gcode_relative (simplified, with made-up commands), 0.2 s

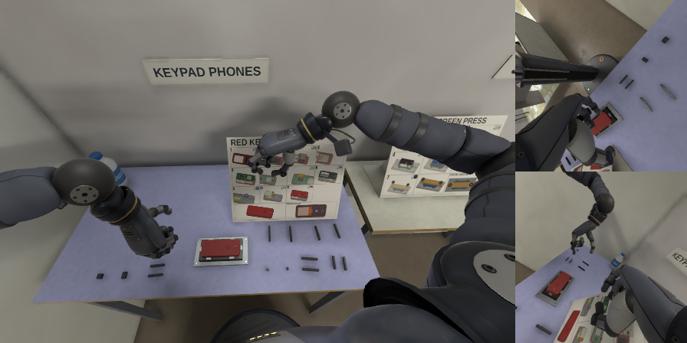R 424 -151 223, -2 26 -96, 29 93 25, 10, tips 17 30 107, 18 65 107, 7 44 74, -10 40 66, -21 39 60. L 396 109 152, 45 -43 -79, 82 -16 55, 45, tips 15 -6 121, 15 -88 122, 6 -44 74, -10 -41 65, -21 -39 59. Base. Head -19 49. Camera 124 -25 607, 62 -21 -75, -32 -95 0

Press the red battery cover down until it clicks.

M2
